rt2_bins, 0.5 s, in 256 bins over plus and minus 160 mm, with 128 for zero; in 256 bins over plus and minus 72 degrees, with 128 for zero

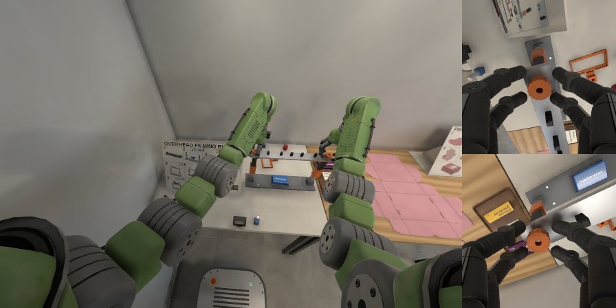R 620 -418 1077, 1 -1 -100, 43 90 0, 30, tips 18 -23 146, 18 23 146, -18 23 146, -18 -23 146. L 622 -79 1076, 0 0 -100, 96 -28 0, 29, tips 18 23 146, 18 -23 146, -18 -23 146, -18 23 146. Base. Camera 112 2 1667, 63 4 -77, 7 -100 0

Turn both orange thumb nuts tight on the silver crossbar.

0 128 128 128 128 129 227 194 128 128 128 128 128 128 128 128 128 128 128 128 128 128 128 128 128 229 195 128 128 128 128 128 128 128 128 128 128 128 128 128 128 128
